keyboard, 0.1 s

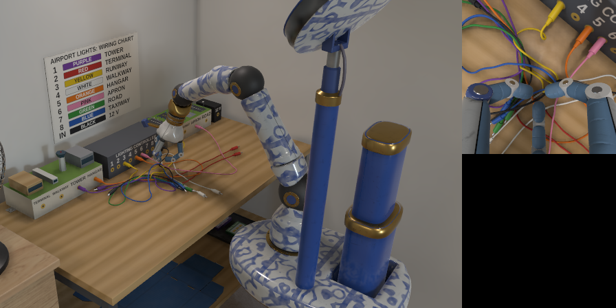R -206 892 1647, -31 95 -1, 45 15 88, 19, tips 0 -18 132, 16 8 133, -15 9 133. Base. Camera 960, 2 46 89, 100 -4 0

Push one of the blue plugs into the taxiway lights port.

> a15 s18 q5 l1 x1
